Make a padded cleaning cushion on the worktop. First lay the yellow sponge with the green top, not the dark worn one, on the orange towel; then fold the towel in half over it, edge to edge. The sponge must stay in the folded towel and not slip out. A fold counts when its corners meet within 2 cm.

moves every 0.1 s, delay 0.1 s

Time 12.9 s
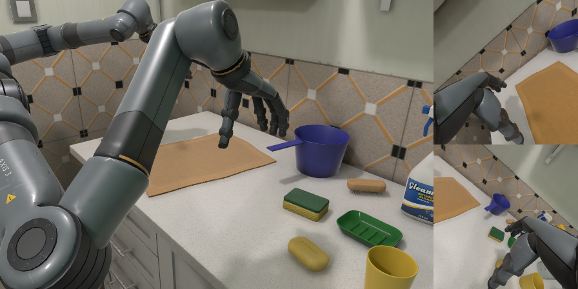C524 R516561398500600500576500564096t517487622i529606624m506607625r482607621e459566322 L468559517500600500423500436096t517513622i529394623m506393625r482393621e366535533

hold
R505503503500499500500
R512508509500498500500
R520513515500497500500
R526516519500496500500
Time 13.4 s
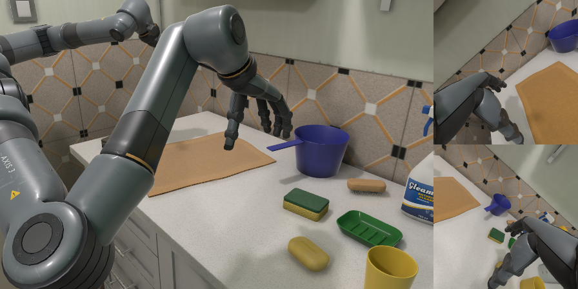C524 R520563401500600500575500566096t517487622i529606624m506607625r482607621e460565322 L468559517500600500423500436096t517513622i529394623m506393625r482393621e366535533

R530519523500495499500
R533521525500495499500
R534521525500495499500
R534522526501495499500
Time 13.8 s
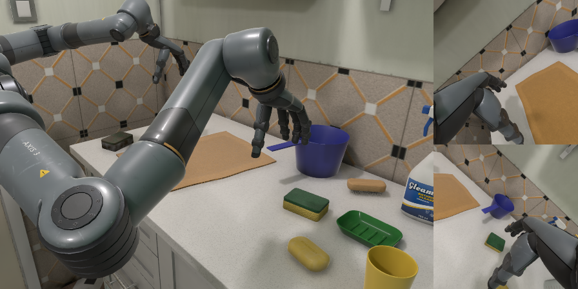C524 R534572411499600499570501571096t517487622i529606623m506607625r482607621e467561327 L468559517500600500423500436096t517513622i529394623m506393625r482393621e366535533

R533525525501495500500
R531528524501494500500
R527533521501494499500
R522538517500495499500
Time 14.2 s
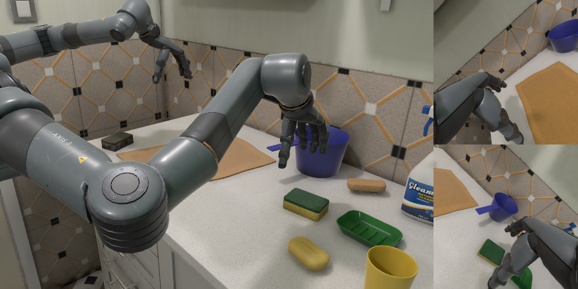C524 R548583422499600500564501577096t517487622i529606623m506607625r482607621e475561338 L468560517500600500423500436096t517513622i529394623m506393625r482393621e366535533

R516536513500496499500
R510530509501496499500
R505523505
R503518503
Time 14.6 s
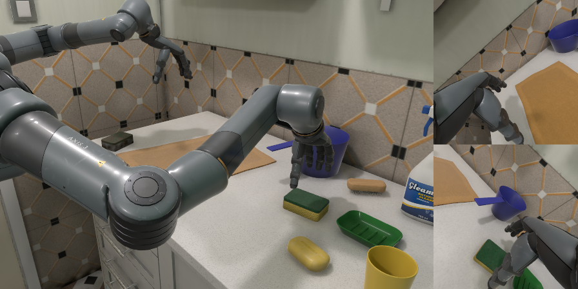C524 R554598427499600500559500581096t517487622i529606623m506607625r482607621e478566346 L468560517500600500423500436096t517513622i529394623m506393625r482393621e366535533

R502511502
hold
hold
hold
R500502500
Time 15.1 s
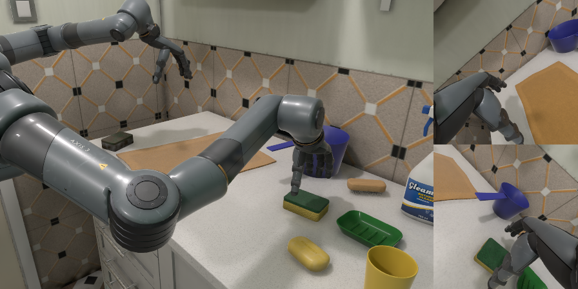C524 R555601427500600500559500581096t517487622i529606623m506607625r482607621e477569347 L468560517500600500423500436096t517513622i529394623m506393625r482393621e366535533

R501511499500502500500t500506502i499494501m500494500r501494500
R501521499500505500500t500511502i499489501m500488500r501488500
R501525499500507500500t500511501i499489501m500488500r501488500
R501524499500506500500t500512500i499488500m500488500r501489500
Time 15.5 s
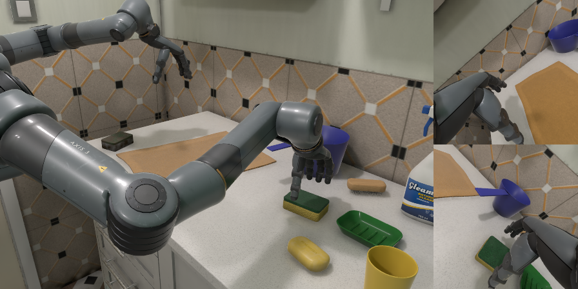C524 R555606427500600500562500579092t517492623i528600625m506602625r483601621e477571347 L468560517500600500423500436096t517513622i529394623m506393625r482393621e366535533

R500519500500503500500t500510500i499488500m500488500r501488500
R500513500t500512500i499489500m500488500r501488500
R500507499t500506500i500498500m500498500r501493500
R499502500t500516499i500493500m500496500r500495500
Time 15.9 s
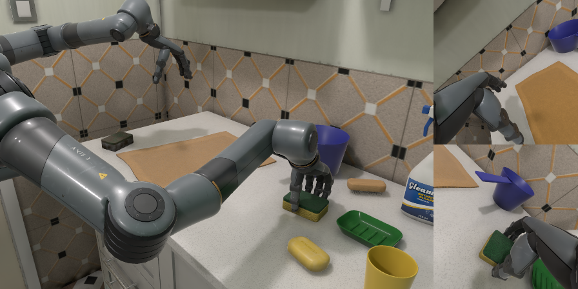C524 R556615427500600500566500575063t517506624i527585625m506586625r484586621e475574347 L468560517500600500423500436096t517513622i529394623m506393625r482393621e366535533

R499501500t500503500i500497500r500498500
Rt500507500i500495500r500495500
Rt501518498i499488499m500492499r501494500
Rt501524496i499485498m500491498
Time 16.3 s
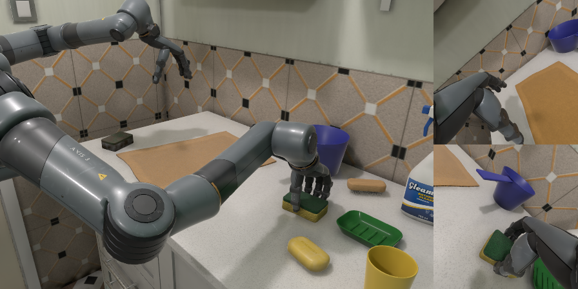C524 R555615427500600501566500575056t517511624i527583625m506584625r484583621e475574347 L468560517500600500423500436096t517513622i529394623m506393625r482393621e366535533

Rt501519497i499488499m500492499r501494500
Rt501511498m500493500r501492500
Rt500505499r501491500
R500500500t500503500i500496500
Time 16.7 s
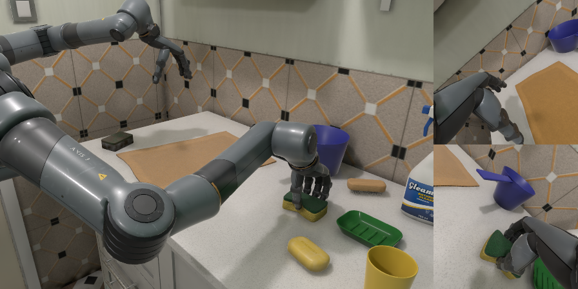C524 R555615427500600500566500575038t517522623i526575624m506578624r485577621e475574347 L468560517500600500423500436096t517513622i529394623m506393625r482393621e366535533

R500495500t500502500r501494499
R500488500t500502500i500497500
R500480500t500503500i500498500r500496499
R500475499t500503500m500499500
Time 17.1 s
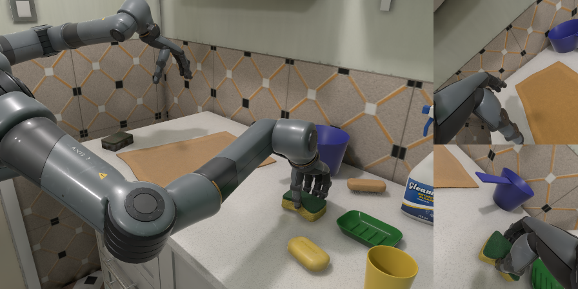C524 R555613427500600500566500575041t517517624i526575625m506575624r485572621e475573347 L468560517500600500423500436096t517513622i529394623m506393625r482393621e366535533

R500472500
R500474501
R500483500t500504500
Ri500498500
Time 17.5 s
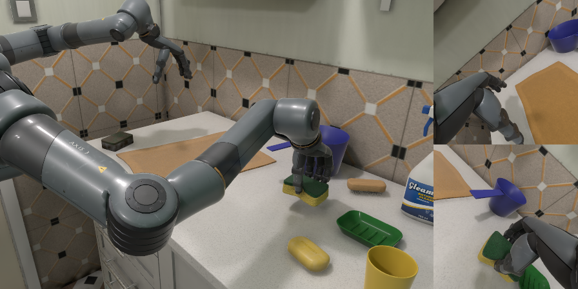C524 R555602427500600500566500575044t517515624i526575625m506575625r485571621e477569347 L468559517500600500423500436096t517513622i529394623m506393625r482393621e366535533

hold
hold
R498489502500502500500 L494504497500501500500t500498501i500502501m500503500r500503500
R496477505 L487509495t500492502i499508501m500508500r501508500
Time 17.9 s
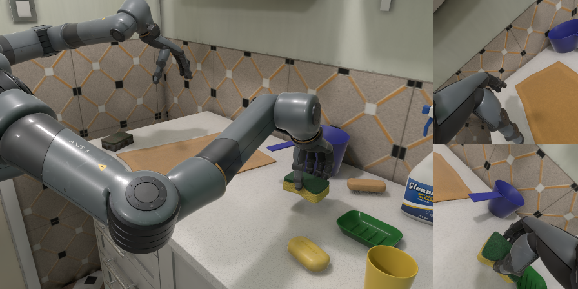C524 R555600427500600500566500575046t517513624i526576625m506575625r485571621e477569347 L468560517500600500423500436096t517513622i529394623m506393625r482393621e366535533

R493466510500503500500 L482514493500502499500t500489501i499511501m500512500r501512500
R489462515500504500500 L478517491500503499500t500490501i499511500m500512500r501512500
R483464524500504500500 L476519489500503500500t500488500i499511500m500512500r501512500
R478471532499503500500 L475520488500502500500t500488500i499512500m500512500r501512500
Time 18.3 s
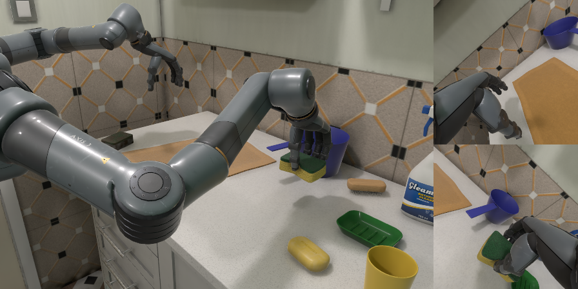C524 R552587431500600500570500572046t517513624i526576625m506575625r485571621e480565348 L461565514501600501421501439081t517502624i528405625m506404625r483405621e358538534

R474481538500503500500 L475522488500503499500t500488500i499512500m500512500r501512500
R471491541500504500500 L475522489500503499500t500497500i500501500m500502500r501506500
R469497543500504500500 L474521488500503500500t500492500i500504500m500502500r500505500
R471499542500503500500 L476520488500503500500t500499500m500502500r500502500e478500499
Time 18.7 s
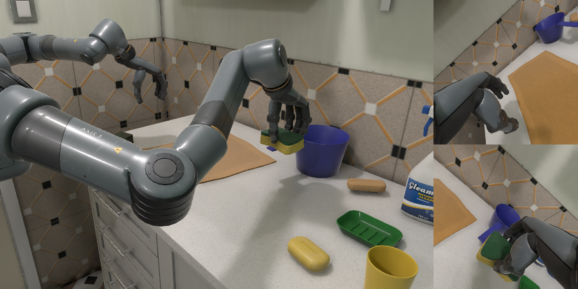C524 R541578447500600500574500568046t517513624i526576625m506575625r485571621e483564357 L450575509502600501418503442056t517490624i527418625m506417625r484418621e347541535

R476500534500502500500 L481518491500502500500t500497500i500505500m500505500r500502500e483500499
R482501526500502500500e503501517 L487515492500502500500t500495500i500503500m500502500r500501500e489527496
R485501522501502500500 L490513491501503500500t501482498i499509499m500505499r500501500e498569490
R484501523501502500500 L489514493t500499500i500501500m500501500e503601473
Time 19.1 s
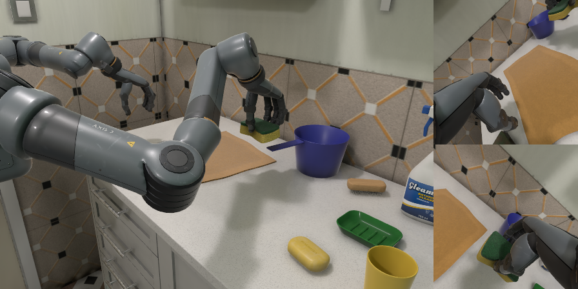C524 R530578462500600500576501565046t517513624i526576625m506575625r485571621e485566367 L441583505503600501416503445050t517487624i527420625m506419625r484420621e339546534

R479504529500502500500 L486520495500501500500i500499500m500501500e504614450
R476506534500503500500 L484525495e502602432
R474511537500503500500 L485527494500501501500e497573434
R472516538500504500500 L488527493501502501500t500501500e490545447
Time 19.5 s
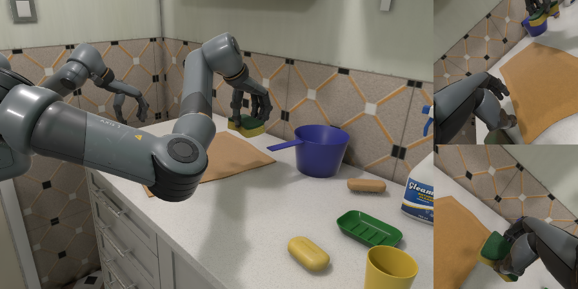C524 R522580474500600500579500562046t517513624i526576625m506575625r485571621e485567377 L436590502504600502415504448046t517484624i526422625m506421624r485421621e340590515

R473522538500504500500 L492523494501502500500e486523468
R474526537500503499500 L495517496501502500500e486509485
R476530535500503499500 L497513498
R478534532501504500500 L498510498
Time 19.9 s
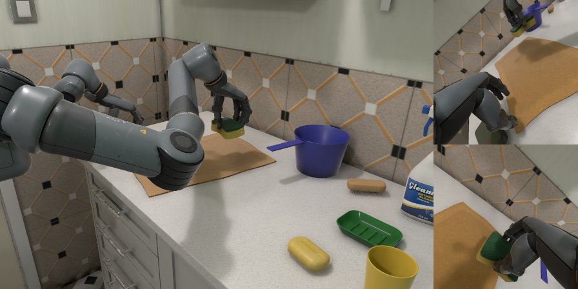C524 R510589491500600500582500557046t517513624i526576625m506575625r485571621e482570391 L432600500504600502413504450048t517485624i526421625m506421624r485421621e335603499

R481535526501504500500 L499506498
R485534520500504500500
R490529514500503500500
R493524509500502500500
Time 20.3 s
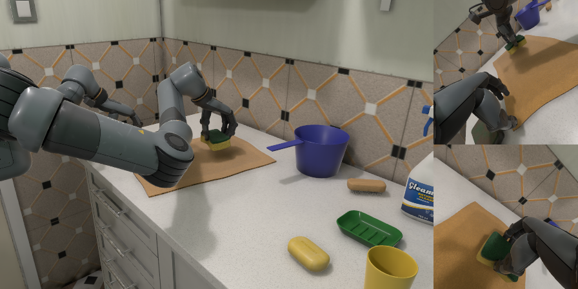C524 R502604503500600500585500552046t517513624i526576625m506575625r485571621e477575401 L431603499503600503413504450048t517485624i526421625m506421624r485421621e332603498

R496519504
R498514502
R499508501
hold
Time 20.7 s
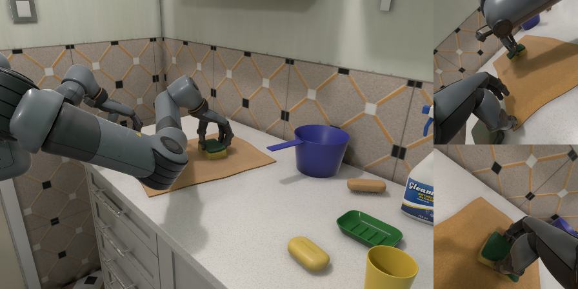C524 R499613506500600500586500550046t517513624i526576625m506575625r485571621e474578403 L431603499503600503413504450048t517485624i526421625m506421624r485421621e332603498

hold
Ri500498499m500499500
Rt499502500i500501500m500503501r500502500
Rt499494500i501510500m500511500r499512501
Rt499488500i502516500m500517500r499515501
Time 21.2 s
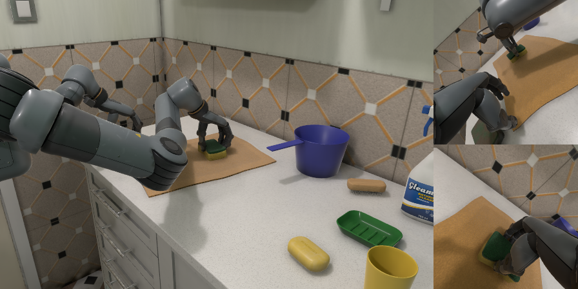C524 R499613506500600500586500550049t517512624i526577625m506577625r485573621e474578403 L431603499503600503413504450048t517485624i526421625m506421624r485421621e332603498

Rt500488499i501515499m500516499r498519500
Rt500490499m500510499r499514499
Rt500496499r499508499
Ri500501500
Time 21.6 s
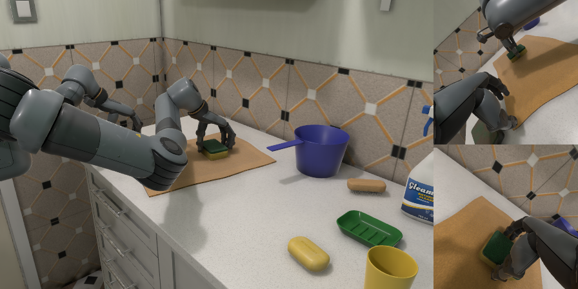C524 R499613506500600500586500550078t517499624i528593624m506594624r483593622e474578403 L431603499503600502413504450048t517485624i526421625m506421624r485421621e332603498

R500499500
R500498500m500499500
R500496500
R500491500
